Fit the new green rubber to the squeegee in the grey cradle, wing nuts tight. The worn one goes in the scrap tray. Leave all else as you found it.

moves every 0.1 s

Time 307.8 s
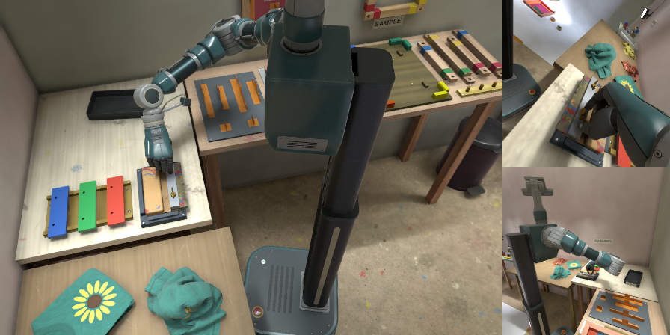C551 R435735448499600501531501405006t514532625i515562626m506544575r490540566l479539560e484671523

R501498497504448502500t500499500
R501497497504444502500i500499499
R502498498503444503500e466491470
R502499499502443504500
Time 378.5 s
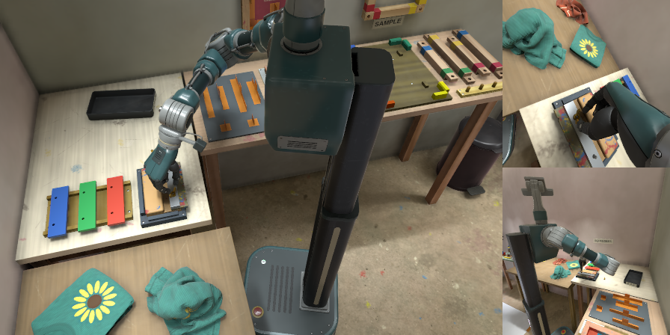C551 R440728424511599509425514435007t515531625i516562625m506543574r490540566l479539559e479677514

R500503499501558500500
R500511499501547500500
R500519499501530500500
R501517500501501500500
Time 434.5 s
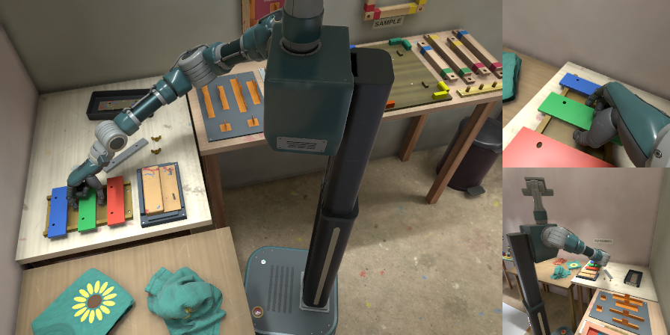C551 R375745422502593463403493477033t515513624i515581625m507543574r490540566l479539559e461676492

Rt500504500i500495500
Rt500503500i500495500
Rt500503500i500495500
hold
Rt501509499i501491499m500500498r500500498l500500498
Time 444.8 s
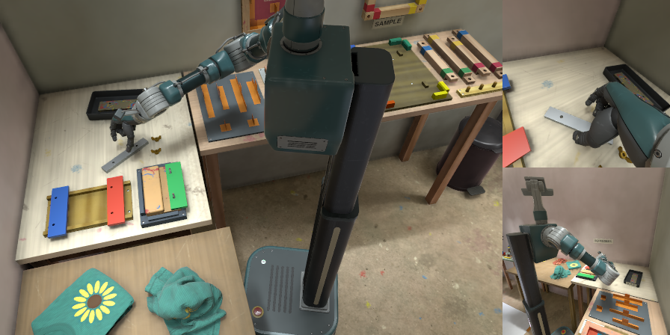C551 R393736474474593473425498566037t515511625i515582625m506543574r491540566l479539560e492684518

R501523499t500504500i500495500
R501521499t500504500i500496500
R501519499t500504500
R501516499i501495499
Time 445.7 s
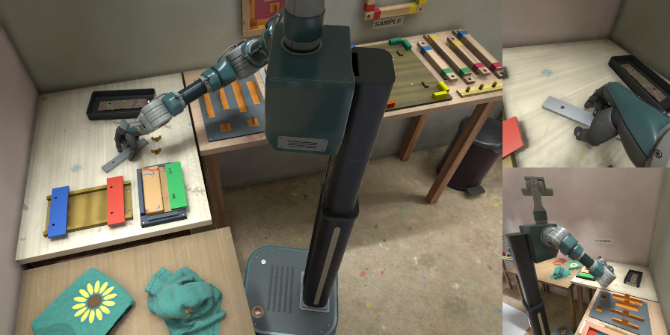C551 R393748474475593472424499565026t515518625i515576625m506543574r491540566l479539560e493688514

Rt500505500i500495500
Ri500495500
Rt500505500i500495500
Rt499505500i500494500
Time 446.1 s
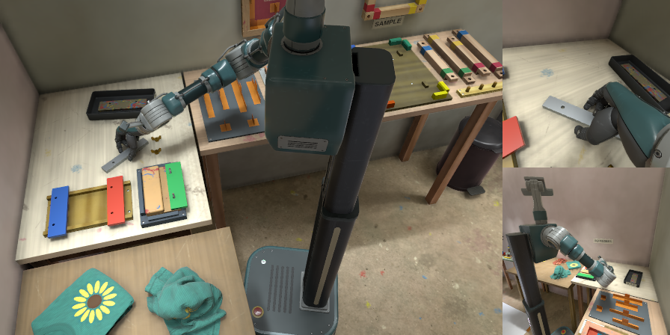C551 R393748474475593472424499565021t516521625i515571626m506543574r491540566l479539560e493688514

Rt499505500i500494500
Rt499506500i500494500
Rt499507500i500500499
Rt499507499
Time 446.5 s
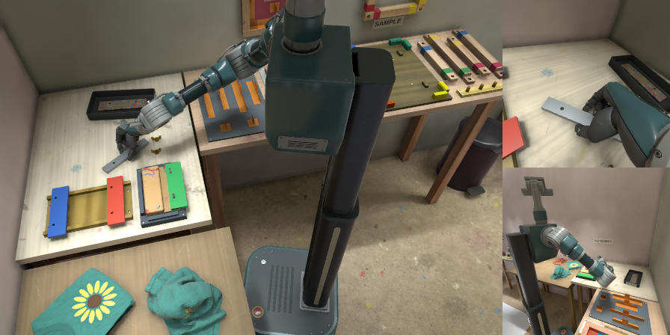C551 R393748474475593472424499565015t516524625i515565626m506543574r491540566l479539560e493688514

Rt499508499i500502500
Rt499507498i500494499
Rt500514496i502485497m500500497r499500497l501501498
Rt501521493i503478493
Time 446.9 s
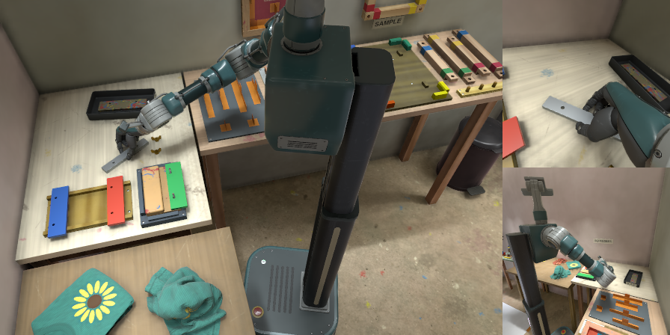C551 R393748474475593472424499565011t516528625i515565625m506543573r490540565l479539559e493688514

Rt501522493i503479493m500500497r500500497l501500497
Rt501523493m500500497r500500497l501500497
Rt501522493m500500497
Rm500500497r500500497l500500498
Rm500500497r500500497l500500498
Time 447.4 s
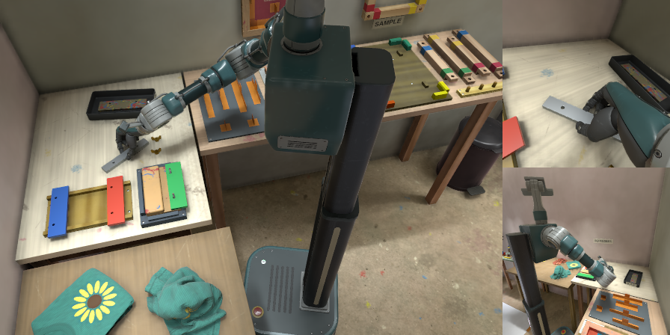C551 R393748474475593472424499565011t516528624i515564625m506544569r490540561l479539555e493688514

hold
R501499500m500500497r500501497l500501498
R501491500
R501481500t500519494i503483494m500500497l500501498
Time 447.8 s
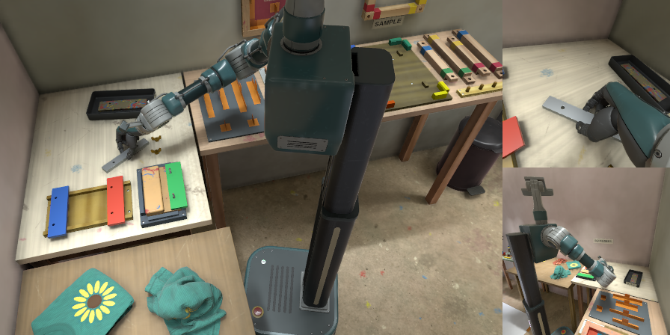C551 R393747474475593473424499565011t516528624i515565625m506544565r490540558l479540553e493688515

R500471499t501517495i503485495m500501498r500501499e497489510
R502467497500499500500t500510498i501491498m500501498r500501499l500501499e496487511
R506468494500496500500t501512497i502488497m500501499l500501499e499487512
R511472488500492500500t501514496i502486496r499501499e502489512
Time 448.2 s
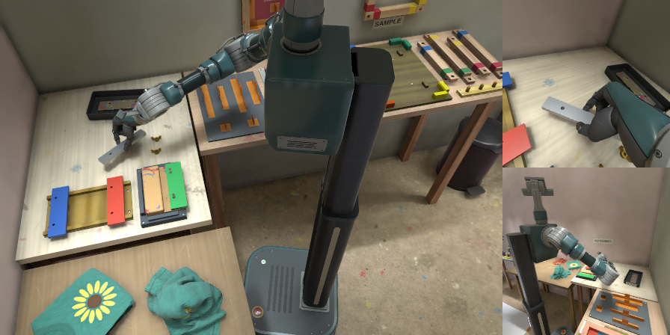C551 R394735473475593472423498564012t515528625i515565625m506545563r490541557l478541551e493683519

R517482482500488500500t502517495i503483495e506491512
R521489476500484501500t502519494i503482494r499502499e507492511
R525496473500481500500t502520493i503479493
R526498472500480500500t503521493r500501500
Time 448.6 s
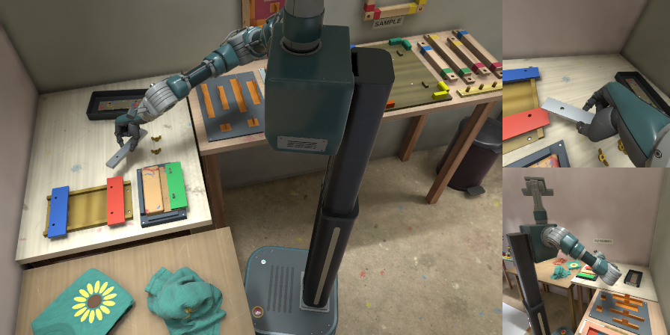C551 R401730464481593468412498547011t515529624i516565625m506545563r490543556l478542551e495680523

R526499471500480500500i503478492
R525499471500481500500
R526499471500481500500
R526499471500480500500
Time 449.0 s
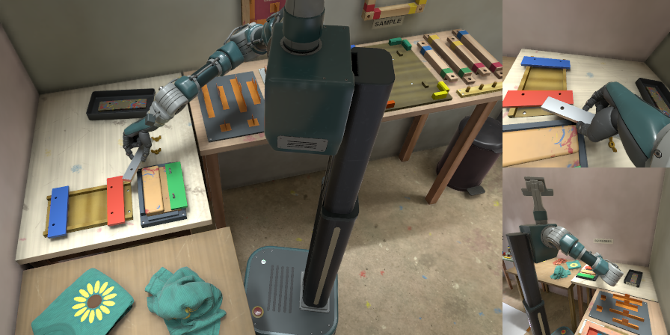C551 R412730453491593464402498521011t516529624i516565625m506545563r490543556l478542551e497679525

R526499471500480500500
R525499472500481500500
R525499472499481500500e495493502
R525499473499481500500e494493502
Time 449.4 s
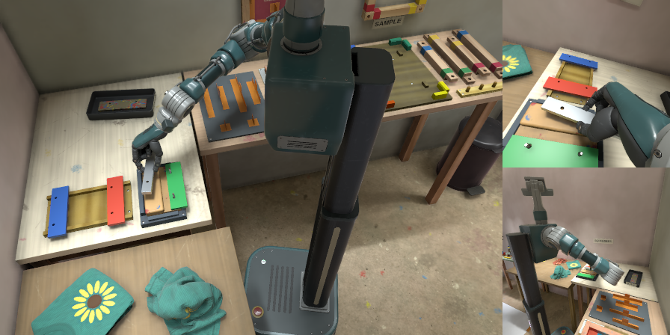C551 R421730443500593463400498497011t516529624i516565625m506545563r490543556l478542551e497677526

R521499477500484500500e494494501
R515499482500489500500e495497500
R508499490500494500500e497498500
Re499498501
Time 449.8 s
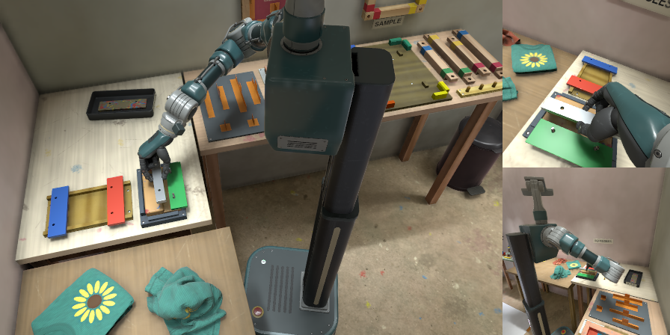C551 R429730434507593463403498477011t516529624i516565625m506545563r490543556l478542551e495676526

hold
hold
hold
hold
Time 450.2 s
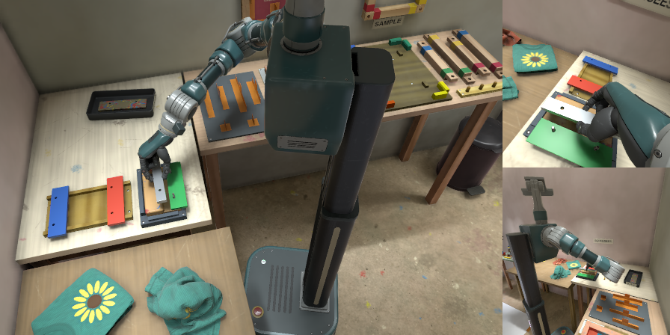C551 R429730434507593463403498476011t516529624i516565625m506545563r490543556l478542551e494676526

R510501501500501500500
R519502503500502500500
R523502504501503501500
R519502503501503501500
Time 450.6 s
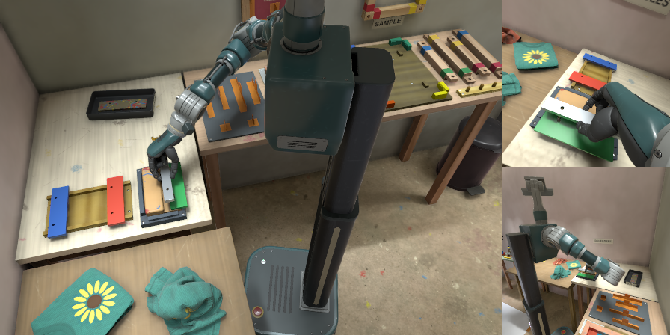C551 R435731436506593464402498480011t516529624i516565625m506545563r490543556l478542551e499676528

R512504501
R506506500
R502507499t504521493
R501507499
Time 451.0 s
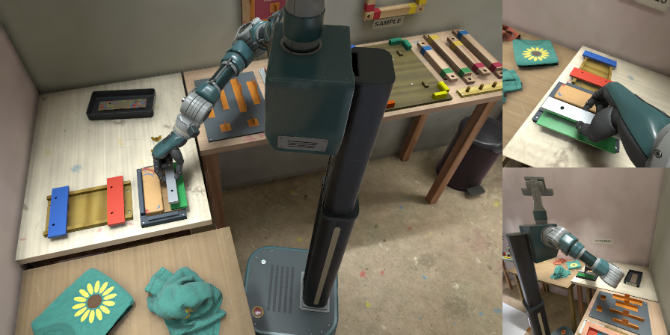C551 R437733436505593464402498480011t516529624i516565625m506545563r490543556l478542551e502677528

R501504499
hold
R501500499
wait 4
R501499499500499500500
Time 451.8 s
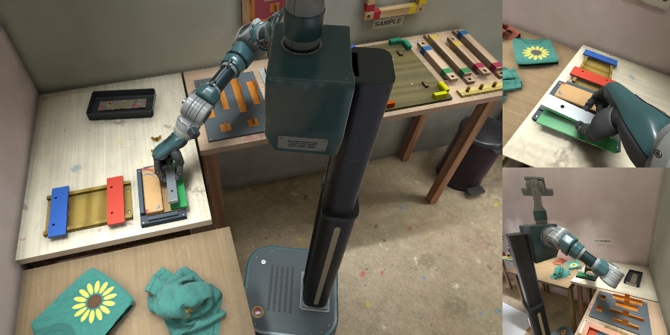C551 R437735436506593464402498480011t517529624i516565625m506545563r490543556l478542551e502678528

hold
R502500499500499500500
hold
hold
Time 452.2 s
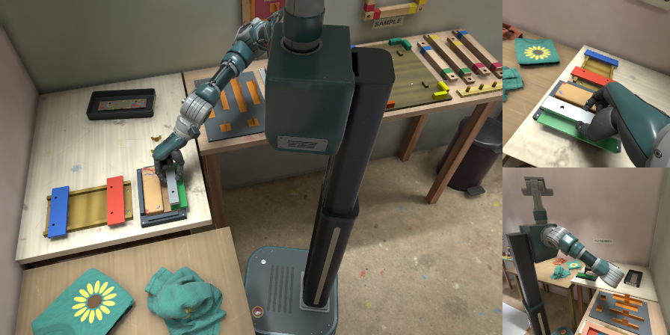C551 R438735436506593463402498479011t517529624i516565625m506545563r490543556l478542551e502677528

hold
hold
R501503499
R501507499
R501509499
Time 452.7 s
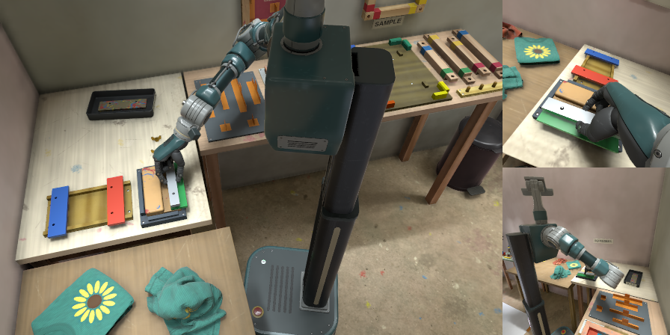C551 R438737436506593463402498479011t517529624i516565625m506545563r490543556l478542551e503678528

R500508499
hold
R501501499
hold
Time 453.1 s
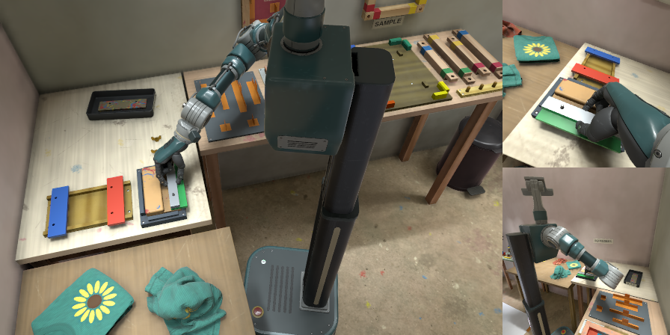C551 R438739436506593463402498479011t517529624i516565625m506545563r490543556l478542551e503679527

hold
R501500499t502515496i502483495
Rt500505499i500494499
Rt500499500i500501500
Rt500499500i500501500
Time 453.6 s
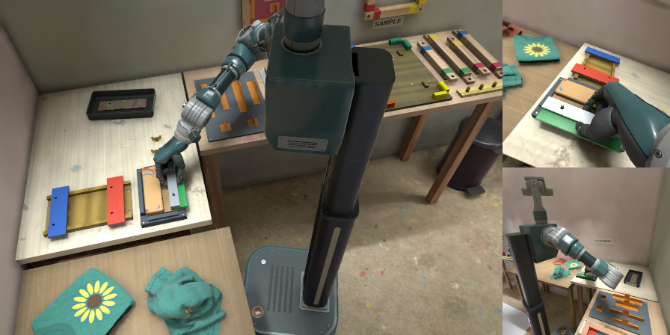C551 R438739436506593463402498479013t517527625i516567626m506545563r490543556l478542551e503679527

Rt500498500i500502500
Rt500498500i500502500
Rt500494500i500505500m500500502r500499501l500499501
Rt499490500i500507500m500499506r500500503
Rt498490500i499505500m500498507r500499504l501498505
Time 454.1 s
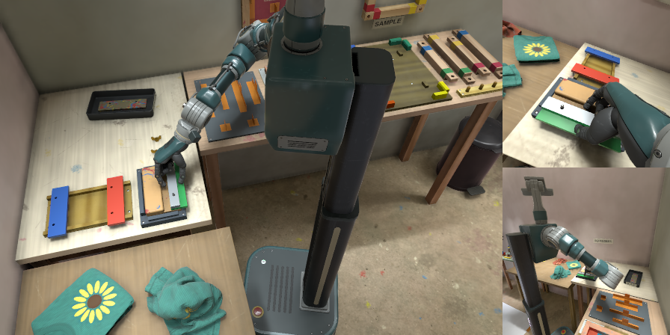C551 R438739436506593463402498479023t516520624i516573626m506544567r490543558l478541552e503679527

Rt498492500m500499507r500497505l501499504
Rm500500506r500498506
Rr500500503l501499503
Rt499501500r500501503
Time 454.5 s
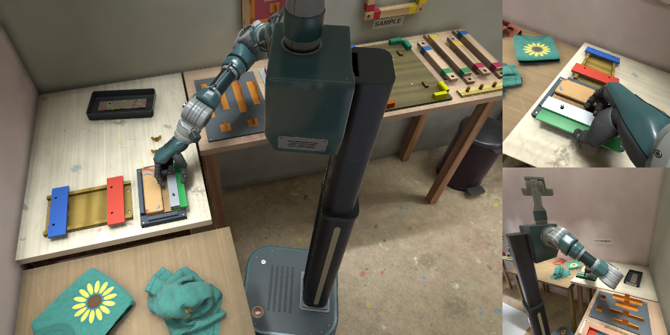C551 R438739436506593464402498479029t515514624i515574626m506543573r490541564l479539557e503679527

Rt500504500r500500502l501499503
Rl500500502
Rr500499501
hold
R500498499t501503500
R500489499
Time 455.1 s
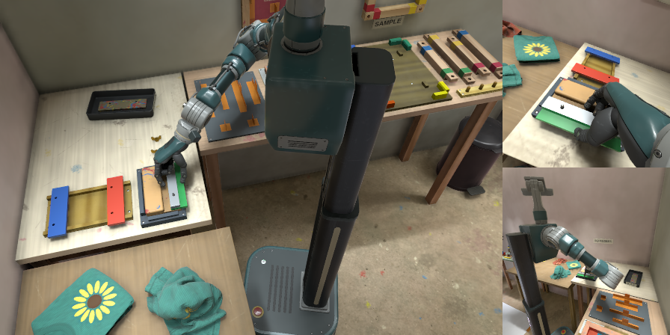C551 R438738436506593463402498479027t515517625i515574626m506543574r490540566l479539559e503679527

R500479500501499500500t501504500
R497473507501494502500t500501500
R493475515502488504500
R489484522503483505500
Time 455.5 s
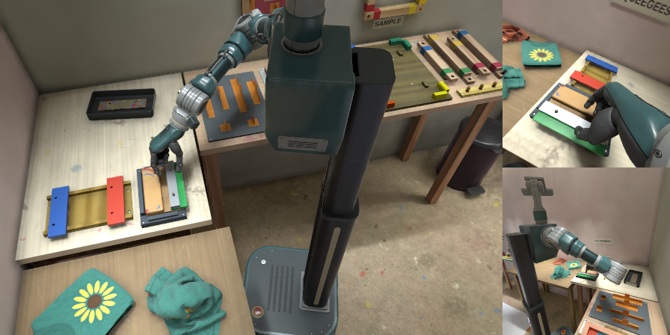C551 R436728440507594466405495468024t515520625i515574626m506543574r490540566l479539559e501672531

R488493524503481506500e491463516
R487498525503481506500
R487498526503481506500
R488498526503481506500
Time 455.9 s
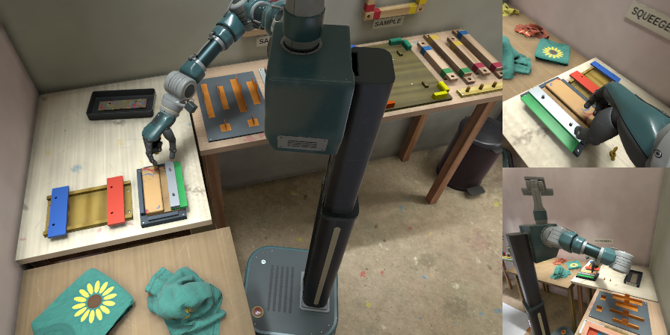C551 R431728450508596472416491447025t515519625i515574626m506543574r490540566l479539559e497658537

R488498526503481507500
R488498525504481507500
R487498525504480507500
R488498525503480506500
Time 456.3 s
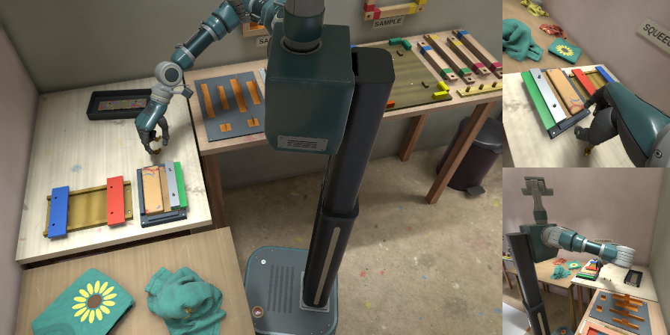C551 R425727462506597478434487426025t515519625i515574626m506543574r490540566l479539559e496652538

R488498524503480506500
R489498524503480507500
R488498524503480507500
R489500525503480506500
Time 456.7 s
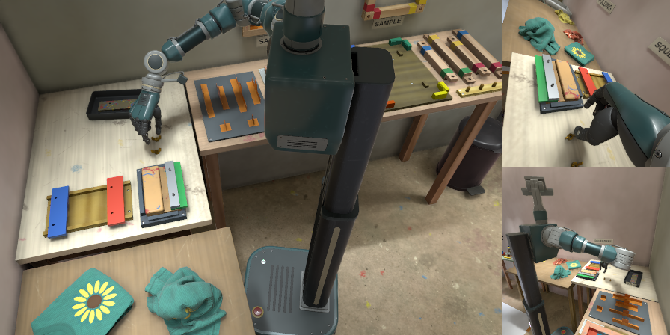C551 R420727473503599483458486410025t515519625i515574626m506543574r490540566l479539559e495655537

R489502525503480506500
R490507525503480505500
R490512523503480505500
R491520521502480503500
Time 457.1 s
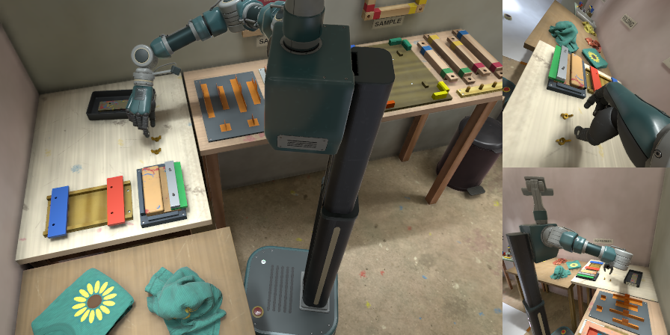C551 R415730484500599487489487401025t515519625i515574626m506543574r490540566l479539559e489658533

R493525520501481502500
R496525515501484501500
R498520510501489501500
R500511504501494501500
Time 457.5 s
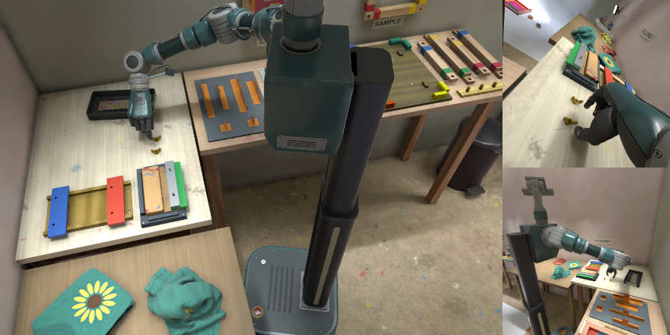C551 R413740490501599487509487401025t515519625i515574626m506543574r490540566l479539559e482663526

hold
hold
hold
R500507499t500503500i500496500e494501496
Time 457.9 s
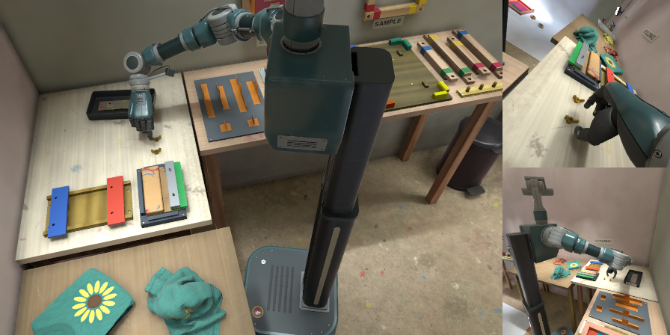C551 R413740491501599488510488401025t515519625i515574626m506543574r490540566l479539559e481664525

R500514499t500509500i500490500
R500518499t500503499i500496499
R500516499t500510498i501490498m500500499r500500499l500501499
R501511499t500503500i500495500m500500501r500500501l500500501
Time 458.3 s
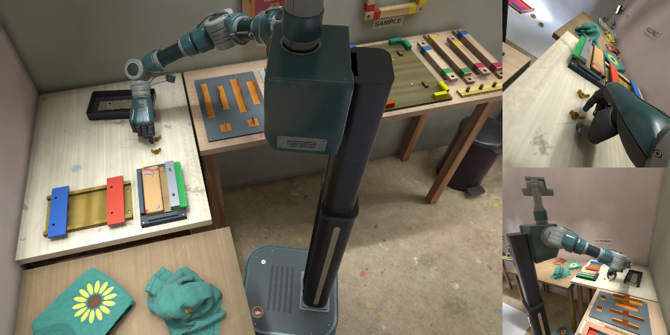C551 R413747491501599488510488401011t515528624i516565625m506543573r490540565l478539559e479666523

Ri500497500
Rt499501501i499499501r500500501
Rt500501500i500496499
Rt500509498i501489497m500500497r500500497l501501498
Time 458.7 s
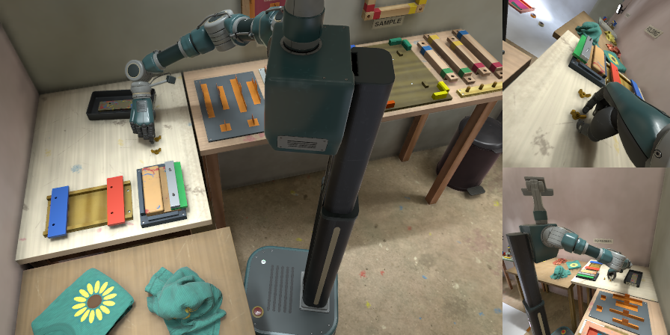C551 R413747491501599488510488401008t515530624i515562625m506543574r490540567l478539560e479667522

Rt501516495i503483494
Rt502519493i503482493m500500497r500500497l501500497
Rt501513495m500500497r500500497l501500497
Rm500500497r500500497
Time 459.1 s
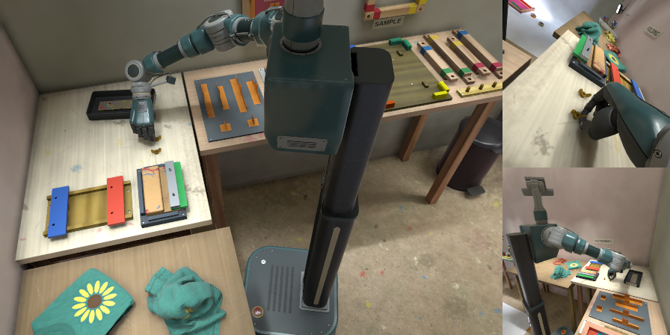C551 R413747491501599488510488401000t515538622i517552622m506544570r490540562l479539556e479667522

Rt501512496i502488495m500500497r500500497l500500498
Rt502513495m500500497r500500497l500500498
Rt502514495i502487495m500500497l500500498
Ri502486495m500500497r500501497l500501498
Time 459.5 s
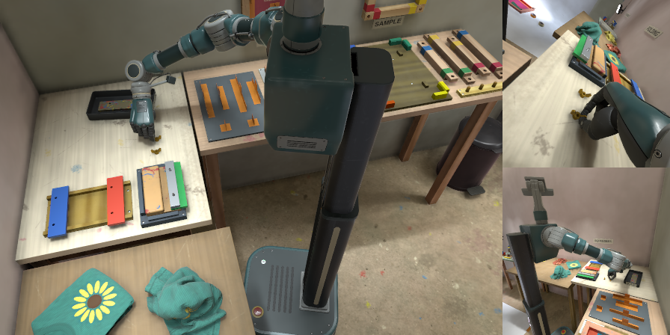C551 R413747491501599488510488401000t515538622i517552623m507544566r490540559l479540554e479667522

R501498499
R501493499t502516495i503485494m500500497l500501498
R501488499
R501486499t502518494i503485493m500501498r500501499l500501499
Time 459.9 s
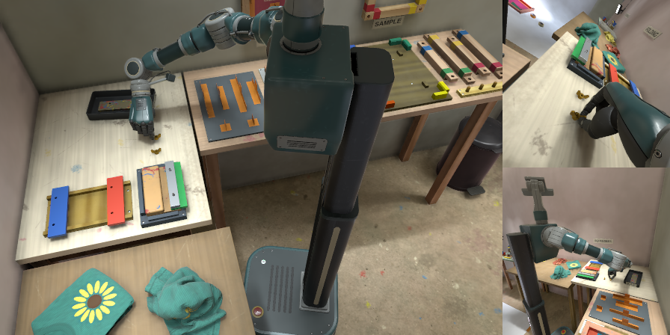C551 R413745491501599488510488401000t515538623i517551624m507544564r490541557l478541552e479666523

R501487499i503483492l500501499
R501491499500500499500
Rt503518493r499501499
hold
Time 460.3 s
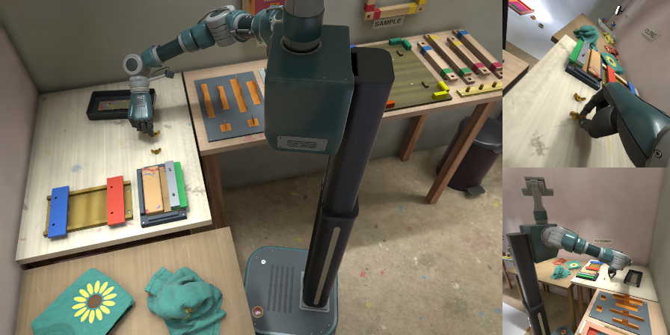C551 R413742491501599488510488401000t515538623i518551624m507545563r490542556l478542551e480664524

hold
R502491497500496500500
R503481495500491500500
R503470490500486501500
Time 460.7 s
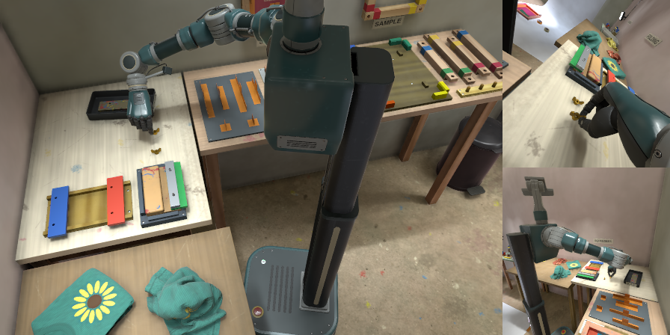C551 R413738490502599488515488402000t515538623i518551624m507545563r490542556l478542551e479663525

R505467484500483501500e489486499
R510472472500481500500e489487497
R516483460501482500500
R520493450501483500500
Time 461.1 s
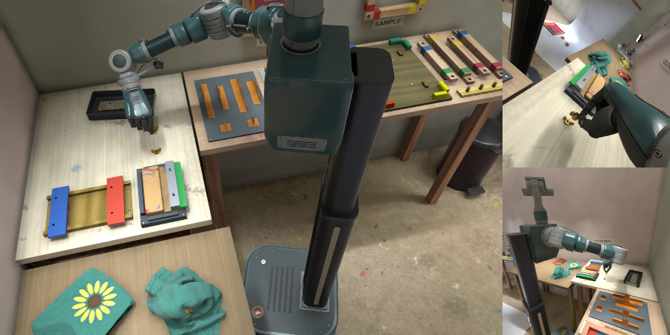C551 R418728478504599489542488410000t515538623i518551624m507545563r490542556l478542551e476658524

R522497447500484500500
R523500445500484499500e485505484
R522500446500484499500
R521499446500484500500
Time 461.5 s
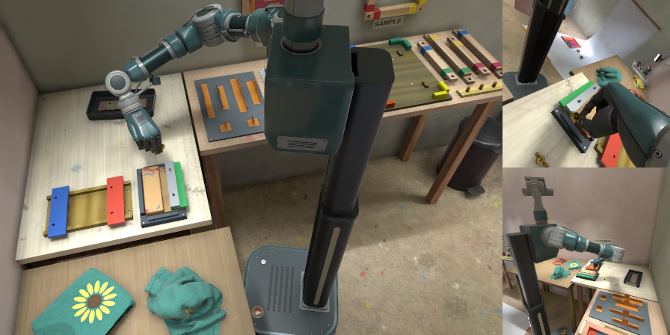C551 R426728456508599491561488422000t515538623i518551624m507545563r490542556l478542551e470660519

R522500446499485500500
R523500446499485500500t504518493r500501500e481507473
R522500446500485500500e480505470
R520499448500485500500e480505467
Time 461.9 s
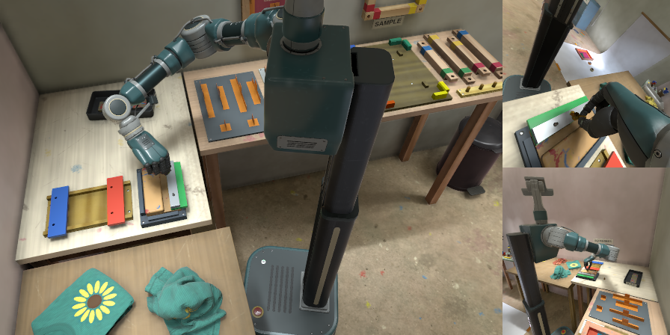C551 R434728434509599492576488437000t516538623i518551624m507545563r490543556l478542551e463663508

R520500452500486500500e483507467
R516500463500489500500e487505473
R512500475500493500500
R505499487500496500500
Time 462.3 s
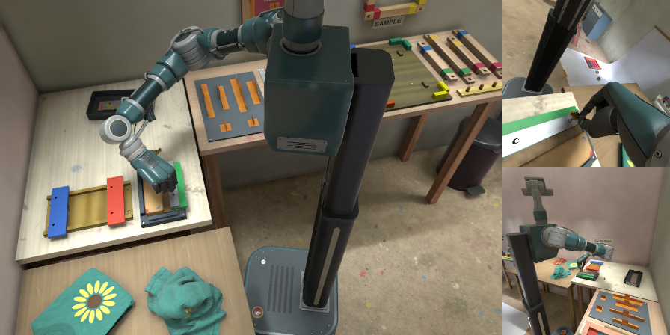C551 R439728421510599494584488448000t516538623i518551624m507545563r490543556l478542551e457665497

R502499495
hold
hold
R500504499
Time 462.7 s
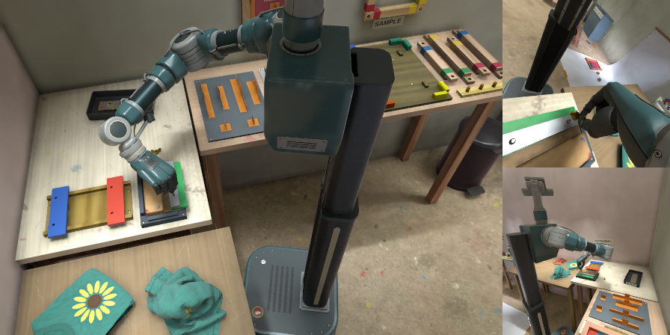C551 R439728421510599494585488449000t516538623i518551624m507545563r490543556l478542551e457665496

R500508500
R499510501
R499508501
R500505500
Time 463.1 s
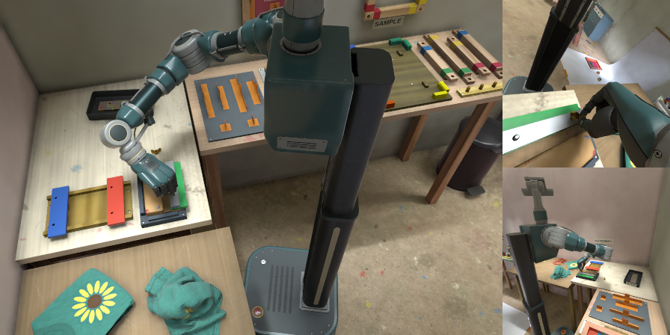C551 R439732421511599494585488448000t516538623i518551624m507545563r490543556l478542551e457667495

R501502499
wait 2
R501500499
R501501498
R501502498
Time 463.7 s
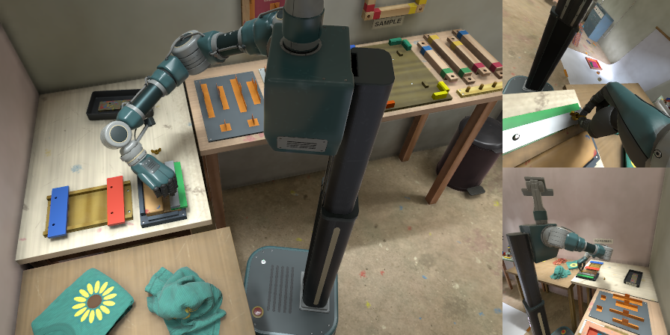C551 R439732421510599494585488449000t516538623i518551624m507545563r490543556l478542551e457667495

R502502497
R502502497t504518493
R502503497
R501503498
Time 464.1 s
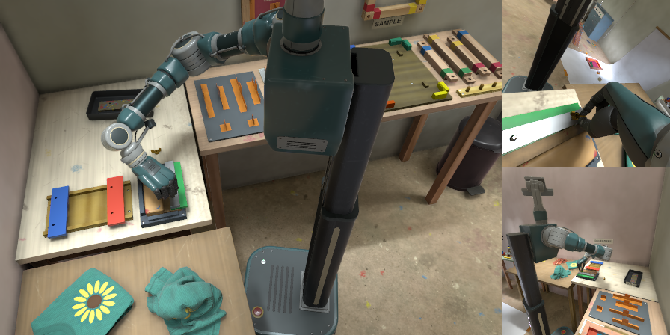C551 R439733420510599494585488449000t516538624i518551624m507545563r490543556l478542551e457668494

R501503499
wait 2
Rt503514495i501487495
Rt501505498i500496498
Rt500499500i501500500
Ri501501500
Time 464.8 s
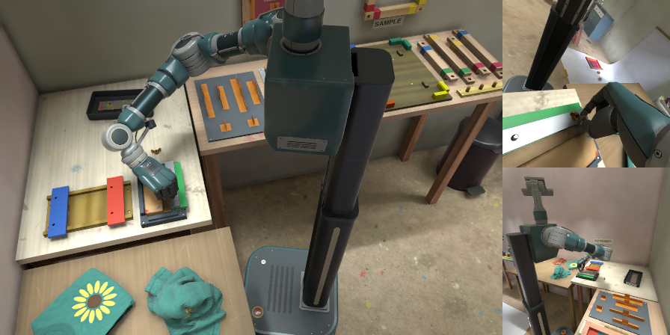C551 R439734420510599494585488449000t516536624i517552624m507545563r490543556l478542551e457668494

Rt501498500i501502500
Rt501498500i500502500
Rt501496500i500504500
Rt500497500
Ri500503500m500500501r500500501l500500501
